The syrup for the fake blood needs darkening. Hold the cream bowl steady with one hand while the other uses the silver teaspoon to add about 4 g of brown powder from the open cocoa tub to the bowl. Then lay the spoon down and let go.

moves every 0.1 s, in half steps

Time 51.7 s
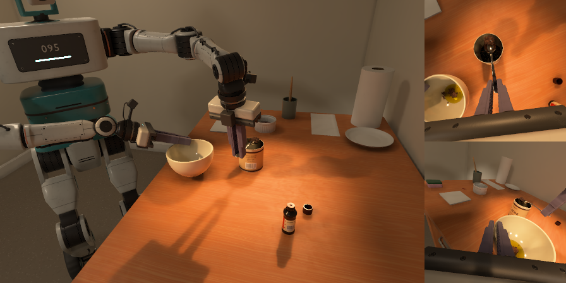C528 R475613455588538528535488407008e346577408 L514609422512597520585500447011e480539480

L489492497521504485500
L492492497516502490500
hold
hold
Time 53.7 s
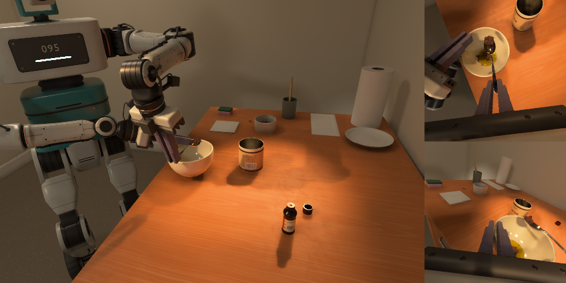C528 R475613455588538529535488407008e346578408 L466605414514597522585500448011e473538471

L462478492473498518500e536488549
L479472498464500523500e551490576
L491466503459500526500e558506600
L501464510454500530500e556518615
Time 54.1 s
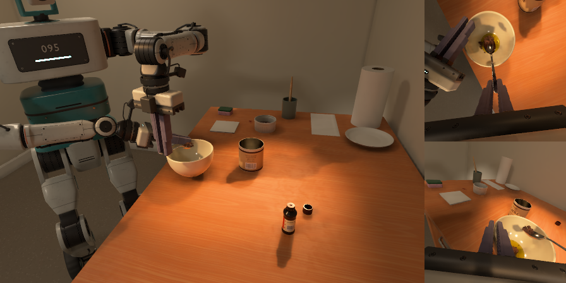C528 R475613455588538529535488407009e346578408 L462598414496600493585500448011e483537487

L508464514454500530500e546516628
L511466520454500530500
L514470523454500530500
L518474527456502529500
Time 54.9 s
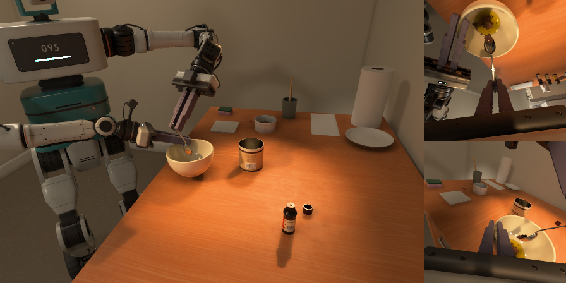C528 R475613455588538528535488407009e346577408 L469587426459563434585500448011e488543543

L519494529467500521500
L512498516480500511500
L506498506491500506500
L500494503
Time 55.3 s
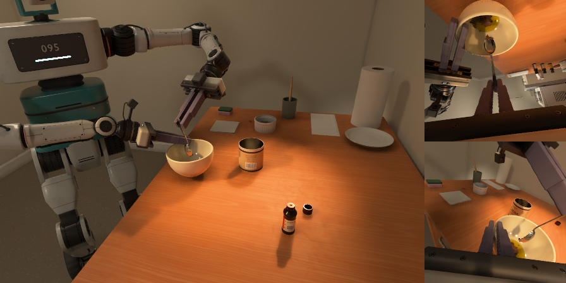C528 R475613455588538528535488407009e346577408 L472586429455550426585500448011e485541551

L499488501500500500500
L500466500
L503446503503500497500
L511448511513496493500
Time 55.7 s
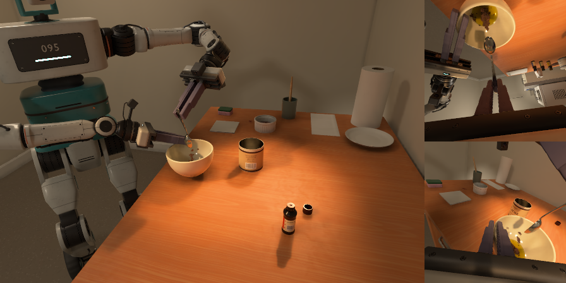C528 R475613455588538528535488407008e346578408 L472578430456552427586500449011e485540552

L522464520523490489500
L538488530533486482500
L550512538543482478500
L562526543548478478500
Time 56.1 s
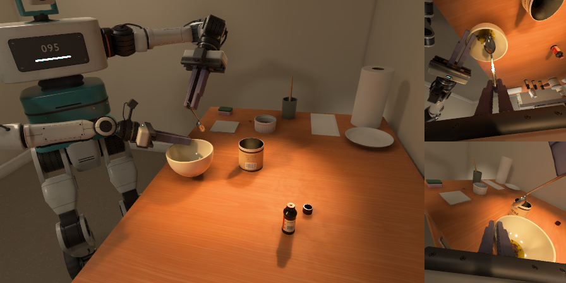C528 R475613455588538528535488407008e346578408 L481577437473576440591500459011e485539551

L570534546551478478500
L574540551554478481500
L578544555554478484500e518502444
L581550561555478485500e515500441
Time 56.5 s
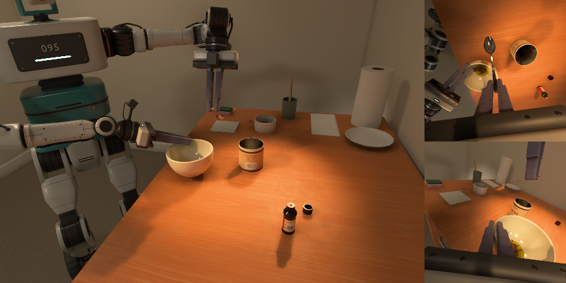C528 R475613455588538528535488407008e346577408 L498585449492596472597501476011e489540540

L585552565555480485500e512502441
L588556571555480488500
L586560575554480492500
L577566571548482495500
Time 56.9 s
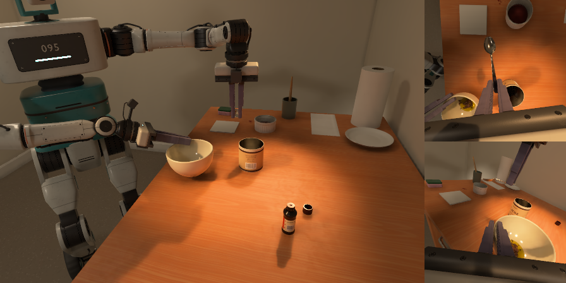C528 R475613455588538528535488407008e346578408 L517597464500599512600501492011e491541527

L564572560540486495500
L542584543525492498500
L522592523513496499500
L510594510
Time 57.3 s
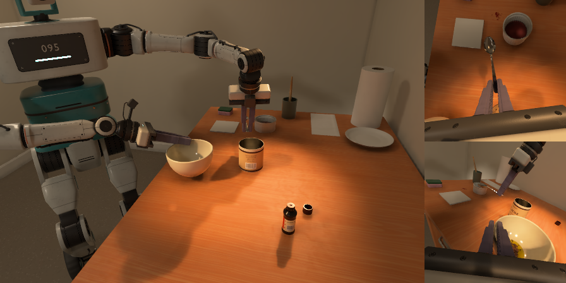C528 R475613455588538528535488407008e346578408 L525616472500596529600501498011e491546520

L503590503501500499500
L500570500
L500548500e499510493
L500530500
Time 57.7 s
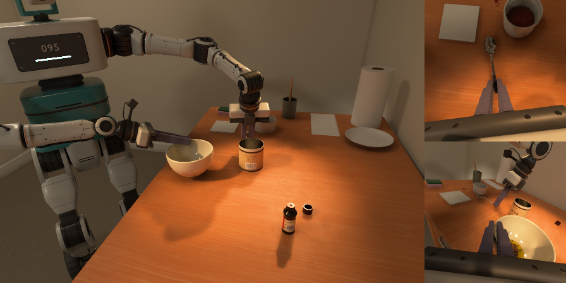C528 R475613455588538528535488407008e346577408 L525630473501596529600500498011e490551518

L500518500
L499510499
hold
hold
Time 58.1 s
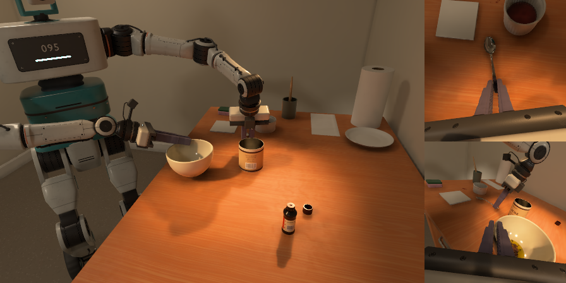C528 R475613455588538528535488407008e346577408 L525631472501596529600500498011e490552518

hold
R500500500500500500525 L500500500500500500519
hold
hold
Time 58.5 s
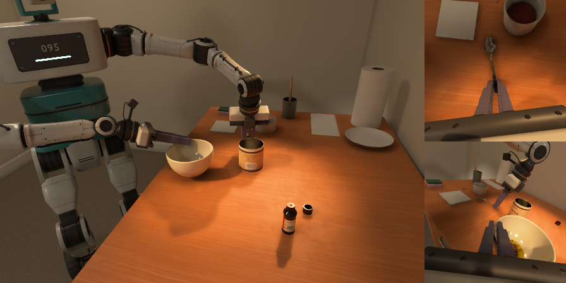C528 R475613455588538528535488407008e346577408 L525631472501596529600500498011e490552518

R500500500
hold
hold
R499494499 L500492500
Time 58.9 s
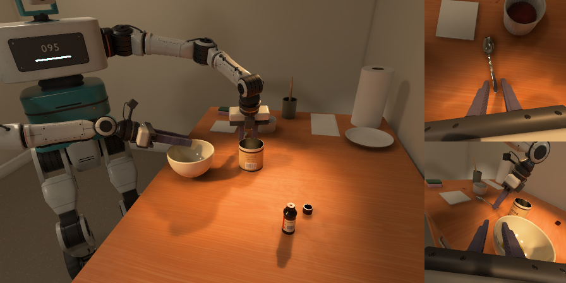C528 R475613455588538528535488407033e346578408 L525631472501596529600500498030e490552518

R496484499 L500478500
R492474497 L500458500
R487466496 L500438500
R479460493 L500420500
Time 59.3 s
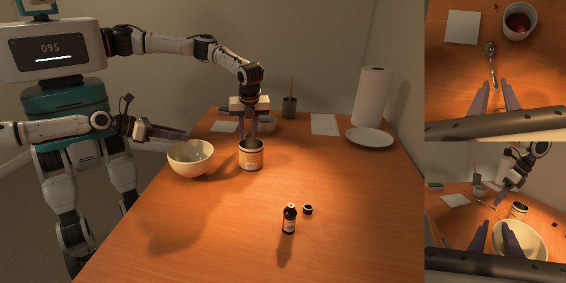C528 R472607454588538528535488407033e344576406 L525620472501596529600500498030e490549519

R468456490 L500408500
R456452487e462478467 L500418492494492494540
R448450484e457474464 L500442480489482486540
R445450484e452474465 L501466469481470477540
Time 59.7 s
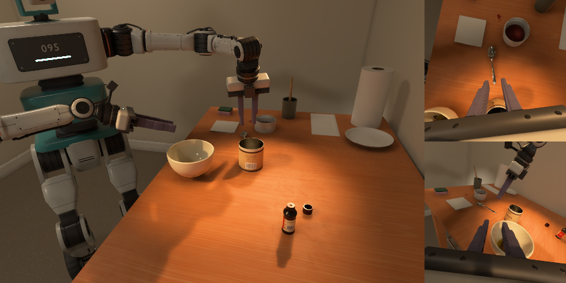C528 R462596451588538528535487407033e337572399 L526605469506597523599492508030e491544522

R444450482e451470467 L502486456472462471540
R445452484e451468469 L504498452467456471540
R448454484e452470474 L504500449462454473540
R455460485e459470478 L502500448458454474534
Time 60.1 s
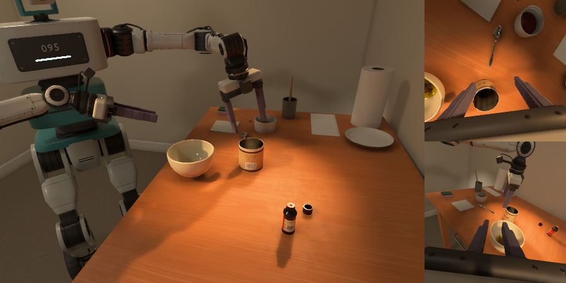C528 R450585447588538528535488407033e326565392 L526604459524597502587478544109e491544529

R465470490e468474484 L502500448455456477500
R479480495e479482490 L504498449455456479500
R492492497 L502498451454456484500
L502502453454462487500
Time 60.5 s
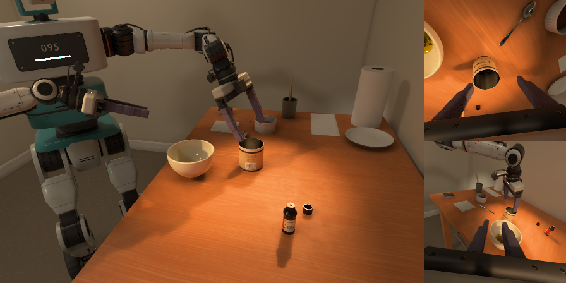C528 R446582446588538528535488407033e321561390 L527603447541589480564487576112e490545535

L502506459459468489500
R501500501 L500512472470478492500
L499520484483488497500
L500520494
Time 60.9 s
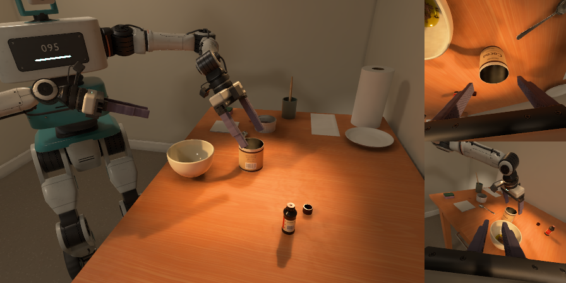C528 R446582446588538528535488407033e321561390 L527607442549582471552500585112e489546537

hold
hold
hold
L501510501
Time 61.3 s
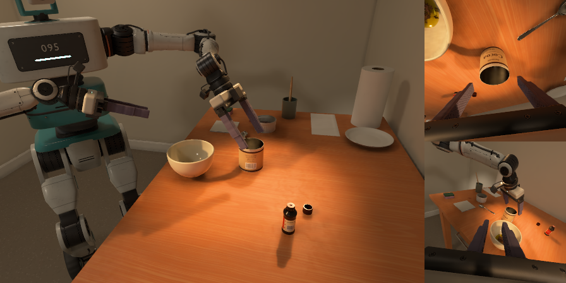C528 R446582446588538528535488407033e321561390 L527607442549582470552500585112e489547537

L503524500
L503536500499500499500
L503540500
L503542500
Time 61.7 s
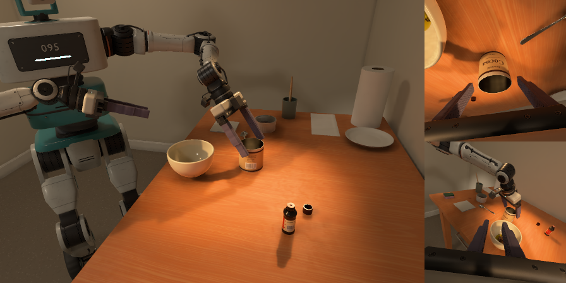C528 R446582446588538528535488407033e321561390 L528615442549582470552500585112e489548536

L500542500e502502493
L500536500e502500493
L500526500e500506494
L499518501
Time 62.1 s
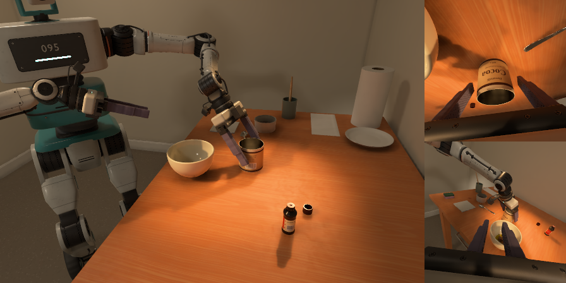C528 R446582446588538528535488407033e321561390 L528623442549582470552500585112e489549535

hold
L500500500
L500500500500500500497
hold
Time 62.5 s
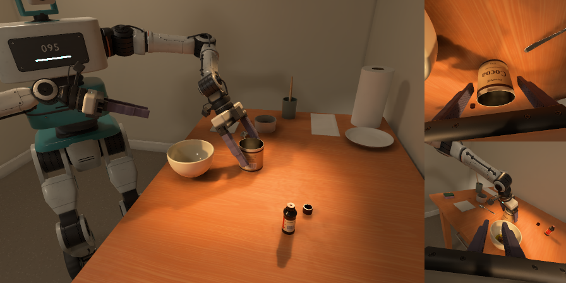C528 R446582446588538528535488407033e321561390 L528623442549582470552500585112e489550535

hold
hold
hold
L500500500500500500497
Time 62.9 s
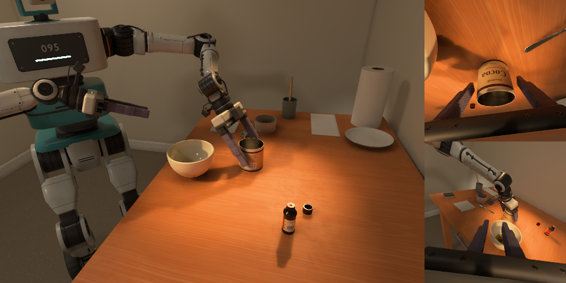C528 R446582446588538528535488407033e321561390 L528623442549582470552500585106e489550535

hold
L500500500500500500497
hold
L500500500500500500497
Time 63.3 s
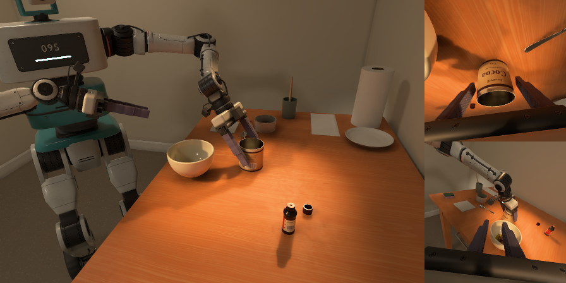C528 R446582446588538528535488407033e321561390 L528623442549582470552500585100e489550535

hold
L500498500500500500497
hold
L500500500500500500497
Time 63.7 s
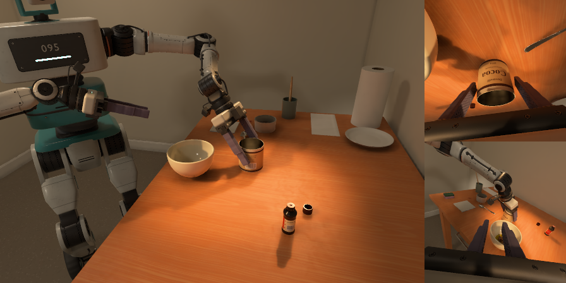C528 R446582446588538528535488407033e321561390 L528623442549582470552500585094e489550535

hold
L500500500500500500497
L500500500
L500500500500500500497
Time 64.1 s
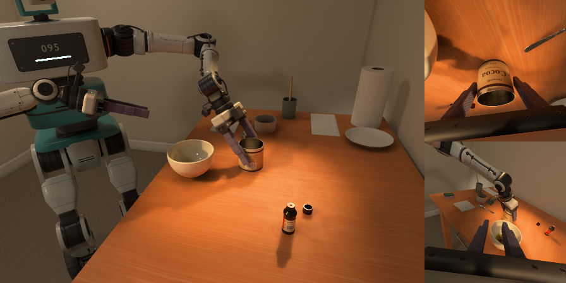C528 R446582446588538528535488407033e321561390 L528623442549582470552500585088e489550535

hold
L500500500500500500497
hold
L500500500500500500497
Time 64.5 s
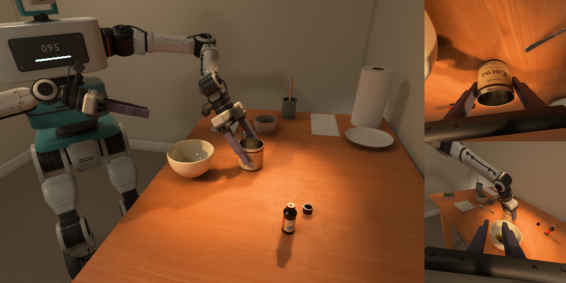C528 R446582446588538528535488407033e321561390 L528623442549582470552500585082e489550535

hold
L500500500500500500497
hold
L500500500500500500497
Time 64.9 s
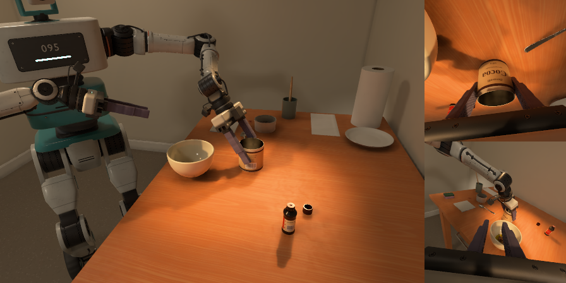C528 R446582446588538528535488407033e321561390 L528623442549582470552500585080e489550535

hold
hold
L500500500500500500497
L501496499
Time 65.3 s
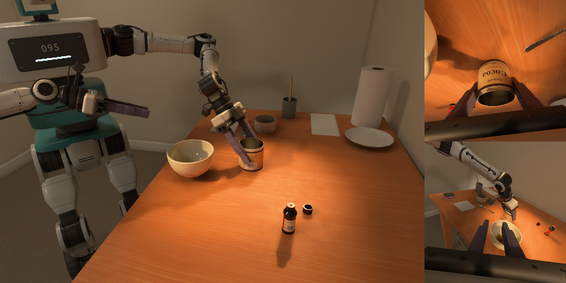C528 R446582446588538528535488407033e321561390 L528623442549582470552500585079e489550535

L507490496
L521488485
L537492475
L551496467
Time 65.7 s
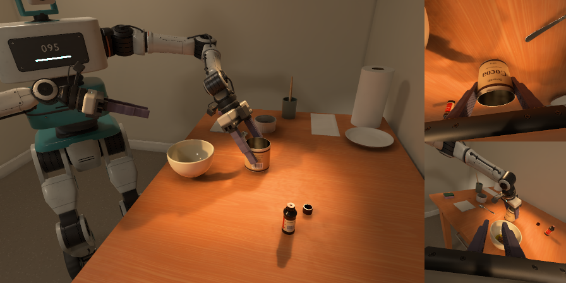C528 R446582446588538528535488407033e321561390 L534621438549582470552500585079e489550532

L559498460
L560498459
L563498459500500500500
L563498459
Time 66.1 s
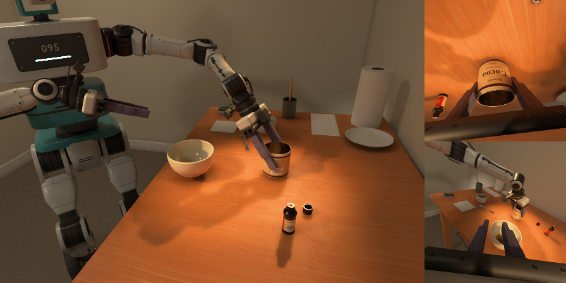C528 R446582446588538528535488407033e321561390 L548621429549582470552500585079e490553521

L559500460
L549504467
L540506475
L523508486
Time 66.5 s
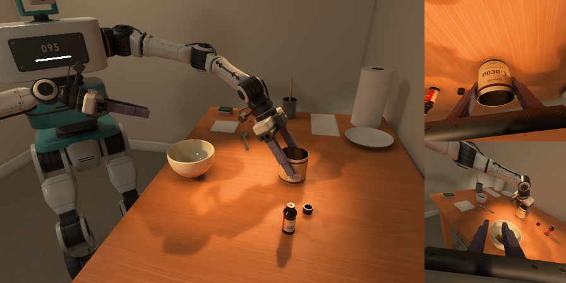C528 R446582446588538528535488407033e321561390 L557622422549582470552500585079e488555508

L509508494499500499530
hold
hold
hold
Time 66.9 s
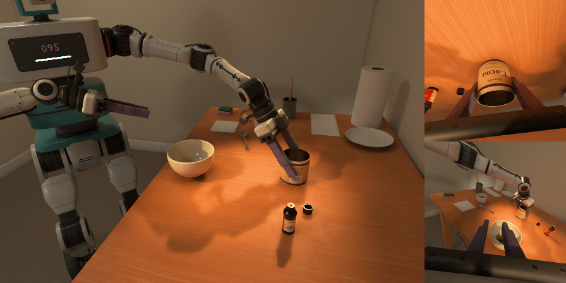C528 R446582446588538528535488407033e321561390 L558623422549582470552500585082e488556507

hold
hold
hold
hold
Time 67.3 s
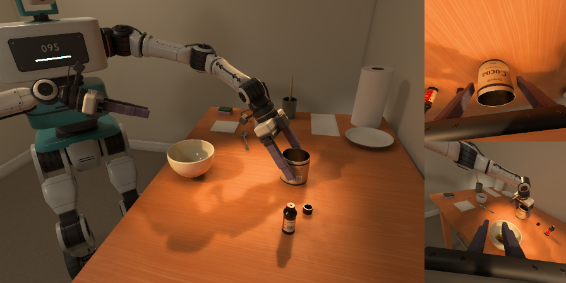C528 R446582446588538528535488407033e321561390 L558623422549582470552500585109e488556507

L496478501
L491454506
L489434508e511466523
L484424510e511464523
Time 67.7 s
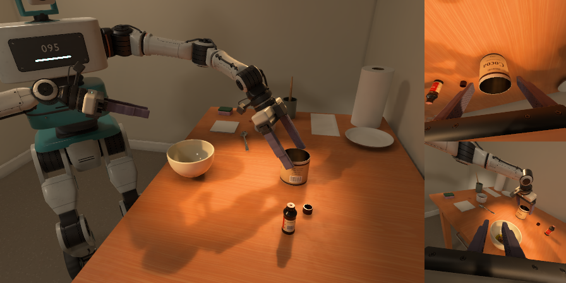C528 R446582446588538528535488407033e321561390 L556612423549582470552500585109e489552510

L474428514503500503500
L460438519503502506460
L430462529505504511460
L402484539511506517460
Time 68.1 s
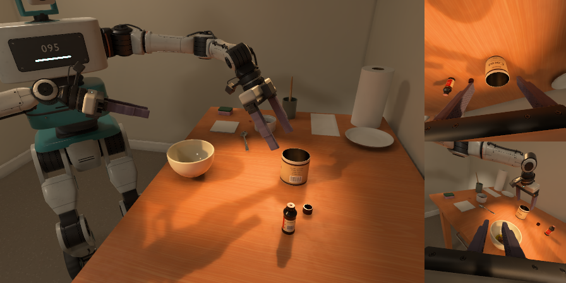C528 R446582446588538528535488407033e321561390 L543601429544585471554500584109e491547518

L388498545512508521500
L382502548512510521500
L379504547512510524500
L379504547512510524460
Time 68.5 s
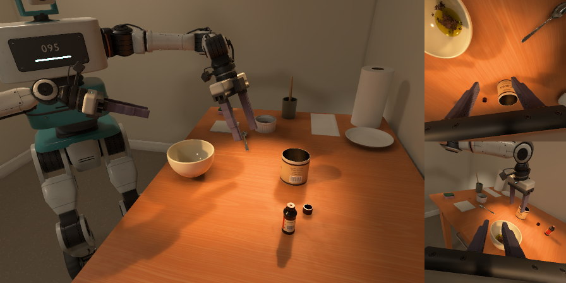C528 R446582446588538528535488407033e321561390 L518600439528593477560502580071e491545528

L380504546512510524460
L383504546511510523464e497490528
L396508542510510521500e497490523
L413514534508508517500e498492518
